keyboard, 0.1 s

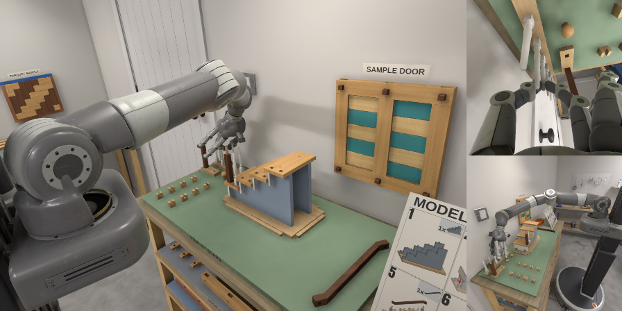R -83 511 1254, -27 86 43, -91 -8 -41, 2, tips 0 -15 175, 30 110 169, 0 10 177, -30 112 167. Base. Camera 647, -4 41 91, 99 11 0

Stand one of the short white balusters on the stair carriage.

> a2 r12 s2 x2 index 0 -1 0 ring 0 -2 2
